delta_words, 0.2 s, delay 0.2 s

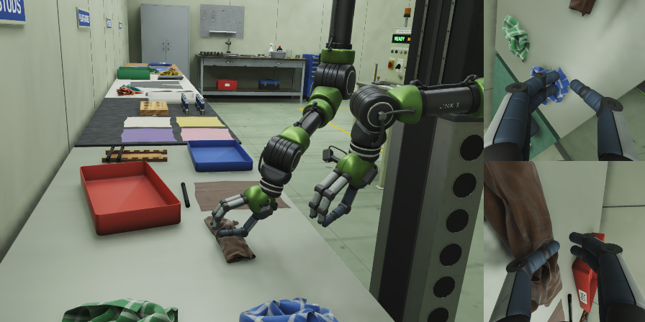R -35 455 946, -81 55 -22, -53 -84 -14, 15, tips 0 -16 145, 12 16 147, -12 16 147. L 178 345 786, -54 81 -25, 61 57 55, 17, tips 0 17 146, 12 -16 146, -12 -16 147. Base. Camera 1316, 1 29 96, 100 -4 0

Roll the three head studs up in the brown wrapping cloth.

R left 18 down 2 near 4 tipaway 0 open 7t500493502i500500500m500500500 L right 0 open 1t500500500i500499500m500500500 B500500500
